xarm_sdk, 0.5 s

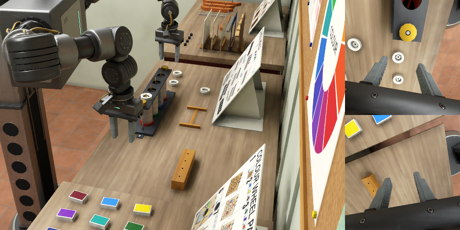R 381 -391 182, 0 0 -100, -96 29 0, 44. L 451 257 149, 0 -1 -100, -96 29 -1, 58. Base. Camera 600 -1370 860, -7 85 -52, 100 9 2
right.set_servo_cartesian([380.8, -390.9, 182.1, -179.9, 0.1, -107.1])
right.set_gripper_position(339)
left.set_servo_cartesian([451.4, 256.8, 149.2, -179.7, -0.5, -106.9])
left.set_gripper_position(448)
base.move(0.0, 0.0, 0.0)

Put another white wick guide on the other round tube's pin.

right.set_servo_cartesian([381.2, -391.2, 182.1, -179.9, 0.1, -107.1])
left.set_servo_cartesian([472.9, 371.1, 69.4, -179.9, -0.1, -92.5])
